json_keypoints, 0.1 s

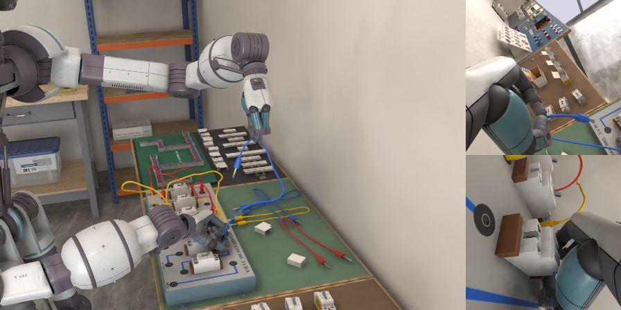R 667 26 53, 69 24 -68, -15 97 19, 0, tips 19 45 131, 28 70 134, 9 56 78. L 753 30 377, 1 -3 -100, -47 88 -4, 0, tips 25 -48 134, 28 -65 135, 9 -56 78. Base. Camera 1005 -1167 843, -24 89 -38, 97 24 -4
{"right": {"points": [584.4, -3.8, 134.9, 668.4, 15.8, 50.9, 665.4, 35.2, 54.7], "thumb": [18.7, 44.8, 131.4], "index": [28.3, 70.4, 134.1], "middle": [8.6, 56.2, 78.3]}, "left": {"points": [750.9, 33.9, 496.9, 747.8, 38.7, 376.7, 757.2, 21.1, 377.4], "thumb": [24.6, -48.1, 133.6], "index": [27.8, -64.9, 135.3], "middle": [8.6, -56.2, 78.4]}, "base": [0.0, 0.0, 0.000]}

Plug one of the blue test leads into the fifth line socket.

{"right": {"points": [585.3, -4.7, 130.4, 669.5, 14.7, 46.5, 666.3, 34.6, 50.4], "thumb": [26.7, 64.9, 121.1], "index": [31.1, 51.2, 122.4], "middle": [8.6, 56.0, 78.4]}, "left": {"points": [751.8, 33.7, 497.2, 748.8, 38.5, 376.9, 758.2, 20.8, 377.6], "thumb": [28.1, -70.6, 118.9], "index": [32.7, -44.2, 120.7], "middle": [8.6, -56.2, 78.3]}, "base": [0.2, 0.0, 0.000]}
